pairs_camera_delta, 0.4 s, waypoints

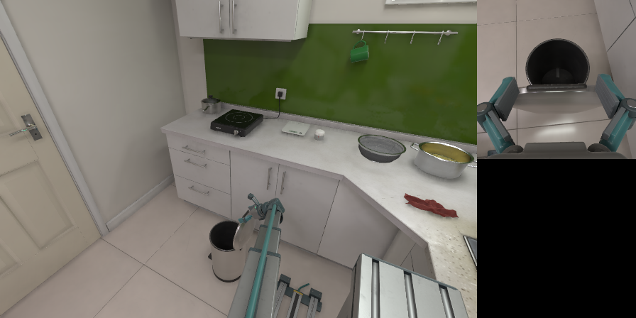R 34 310 1217, -65 33 69, 53 -45 72, 96. Base. Head -62 32. Camera 1503, 0 -85 -53

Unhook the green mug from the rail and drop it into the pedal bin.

position x=+8 y=-14 z=-14 rotation rx=+0.4 ry=+2.0 rz=-1.2 grip=+1 | base forward=+0 left=+0 turn_left=+0.0 | head pan=+0.1 tilt=+0.1
